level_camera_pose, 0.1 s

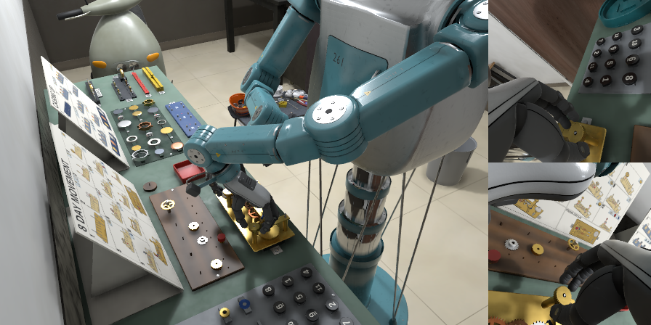R -66 635 758, 0 100 0, -100 0 8, 29, tips 15 25 124, 24 69 125, 6 69 125. L -3 636 630, 0 100 0, -97 0 24, 30, tips 15 -24 124, 24 -70 125, 6 -70 125. Base. Camera 717, -2 59 81, 100 4 0
R483659439500600500400500508029t500500500i500500500m500500500 L499659408500600500403500524030t500500500i500500500m500500500 B500500500

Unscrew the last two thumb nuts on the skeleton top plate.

R483659440500600500400500507027t500502500i500498500m500498500 L499659408500600500403500523028t500498500i500502500m500502500
